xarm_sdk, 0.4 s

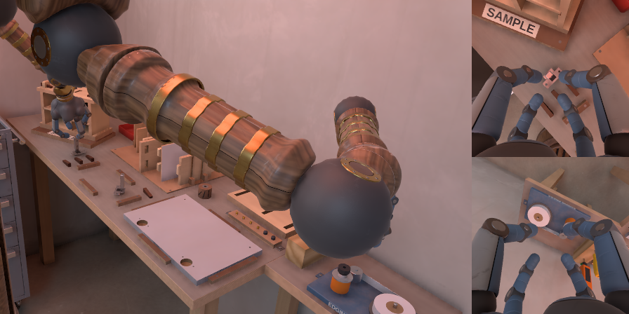R 621 -483 293, 28 -13 -95, 37 93 -1, 65, tips 0 -43 179, 43 0 179, 0 43 179, -43 0 179. L 476 753 117, 28 32 -91, 95 4 31, 46, tips 0 33 178, 33 0 179, 0 -33 179, -33 0 179. Base. Camera -194 -890 822, 63 66 -41, 75 -66 10
right.set_servo_cartesian([621.0, -483.0, 293.0, -179.2, 18.1, 158.3])
right.set_gripper_position(285)
right.move_thumb(0.0, -42.5, 179.0)
right.move_index(42.6, 0.0, 178.7)
right.move_middle(0.0, 42.6, 178.7)
right.move_ring(-42.6, 0.0, 178.7)
left.set_servo_cartesian([475.6, 753.4, 117.5, 161.3, -16.9, 97.8])
left.set_gripper_position(201)
left.move_thumb(0.0, 33.2, 178.5)
left.move_index(32.6, 0.0, 178.7)
left.move_middle(0.0, -32.6, 178.7)
left.move_ring(-32.6, 0.0, 178.7)
base.move(0.0, 0.0, 0.0)

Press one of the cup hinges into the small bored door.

right.set_servo_cartesian([621.3, -483.7, 292.9, -179.3, 18.0, 158.3])
right.set_gripper_position(286)
right.move_thumb(0.0, -42.3, 179.2)
right.move_index(42.9, 0.0, 178.8)
right.move_middle(0.0, 42.9, 178.8)
right.move_ring(-42.9, 0.0, 178.8)
left.set_servo_cartesian([476.1, 755.6, 113.6, 161.3, -16.9, 97.8])
left.set_gripper_position(202)
left.move_thumb(0.0, 33.0, 178.4)
left.move_index(32.9, 0.0, 178.5)
left.move_middle(0.0, -32.7, 178.5)
left.move_ring(-32.9, 0.0, 178.5)
base.move(0.0, -0.1, 0.0)
